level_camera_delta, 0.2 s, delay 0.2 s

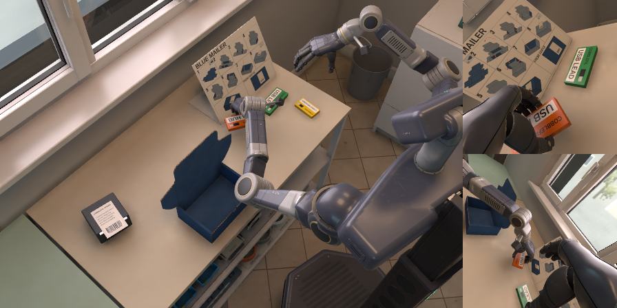R 282 1120 1106, -17 98 -2, -98 -18 -9, 96, tips 15 -12 123, 21 105 124, 4 106 125, -12 107 122, -27 101 104. L 66 1378 1099, 0 100 1, 26 0 -96, 50, tips 16 -15 124, 20 -80 125, 3 -80 125, -13 -80 122, -27 -86 109. Base. Camera 1458, 0 83 56, 100 -1 0

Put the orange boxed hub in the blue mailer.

R500500500500500500500t500500500i500500500m500500500r500500500l500503498 L504444482500500500485t500471493i500516497m500508499r500504499l500501500 B500500500
